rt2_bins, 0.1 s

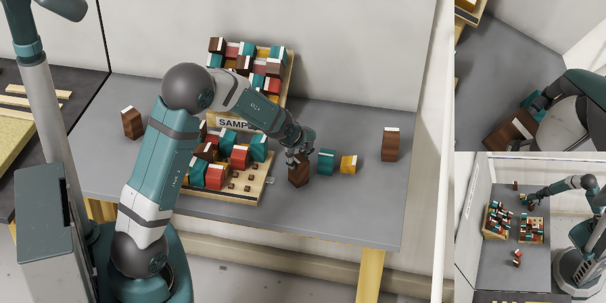R 508 315 78, -2 4 -100, 86 50 0, 24, tips 16 20 124, 15 72 125, 6 44 66. Base. Camera 52 -913 1270, 16 73 -66, 97 -25 -4

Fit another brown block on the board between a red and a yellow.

0 128 128 128 119 121 144 233 128 128 128 128 129 128 128 128 128 128 128 128
